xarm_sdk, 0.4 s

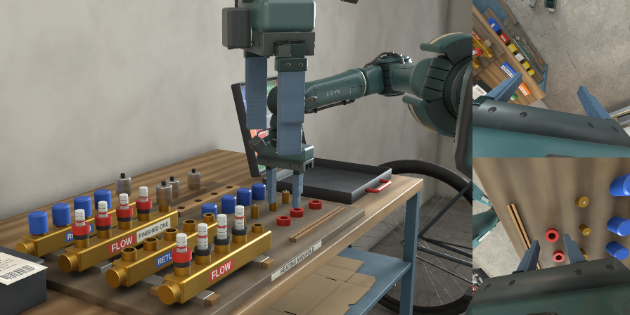R 298 -434 74, 1 0 -100, 71 -71 1, 47. L 504 230 362, 0 0 -100, 0 100 0, 110. Base. Camera 660 817 480, -20 -95 -24, -98 20 0
right.set_servo_cartesian([298.3, -433.5, 74.0, 179.7, -0.2, 45.2])
right.set_gripper_position(365)
left.set_servo_cartesian([504.0, 229.9, 362.0, -180.0, 0.0, -179.9])
left.set_gripper_position(850)
base.move(0.0, 0.0, 0.0)

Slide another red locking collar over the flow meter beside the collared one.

right.set_servo_cartesian([296.1, -437.0, 67.0, 179.7, 0.0, 45.1])
left.set_servo_cartesian([504.3, 230.3, 362.0, -180.0, 0.0, -179.9])
